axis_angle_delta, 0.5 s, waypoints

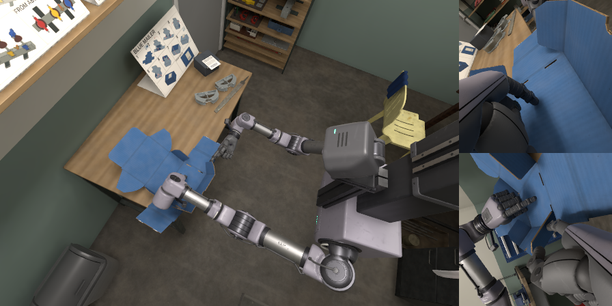R 496 -150 929, -25 81 52, 46 58 -67, 0, tips 33 78 96, 30 143 96, 5 40 64, -11 38 59, -27 35 56. L 663 33 835, 9 -3 -100, 3 100 -3, 68, tips 15 11 123, 25 -100 126, 5 -44 74, -11 -40 66, -27 -37 59. Base. Camera 442 306 1940, 3 -43 -90, -95 -29 10

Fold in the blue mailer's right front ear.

right position: 2.6 5.3 0.6; rotation: -0.04 -0.16 0.99 8.8; thumb: 0.0 0.0 0.0; index: 0.0 0.1 -0.1; middle: 0.0 0.0 0.0; ring: 0.0 0.0 0.0; little: 0.0 0.1 0.0
left position: -0.3 0.1 -0.9; rotation: 0.13 0.93 -0.34 0.3; gripper: 5.3; thumb: 0.0 -0.4 0.0; index: -0.1 0.9 0.2; middle: 0.0 0.0 0.0; ring: 0.0 0.0 0.0; little: 0.0 0.0 0.0
